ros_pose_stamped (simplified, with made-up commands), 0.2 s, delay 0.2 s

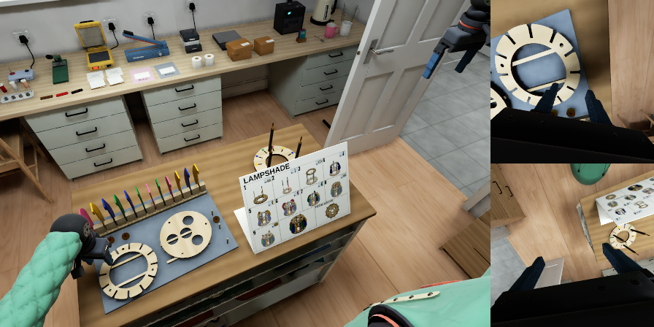R 631 -388 536, 0 0 -100, 0 100 0, 110. L 569 711 77, 1 -1 -100, 33 94 0, 52. Base. Camera 107 410 970, 61 -22 -76, -31 -95 3
right_pose: {position: {x: 0.6313, y: -0.3879, z: 0.5356}, orientation: {x: 0.000, y: -1.000, z: 0.000, w: 0.001}}
right_gripper: {position: 0.1100}
left_pose: {position: {x: 0.5693, y: 0.7108, z: 0.0769}, orientation: {x: 0.167, y: 0.986, z: -0.003, w: 0.004}}
left_gripper: {position: 0.0521}
base: {forward: 0.0000, left: 0.0000, turn_left: 0.000}

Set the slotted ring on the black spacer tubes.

right_pose: {position: {x: 0.6313, y: -0.3878, z: 0.5356}, orientation: {x: 0.000, y: -1.000, z: 0.000, w: 0.001}}
left_pose: {position: {x: 0.5679, y: 0.7111, z: 0.0664}, orientation: {x: 0.166, y: 0.986, z: -0.003, w: 0.004}}
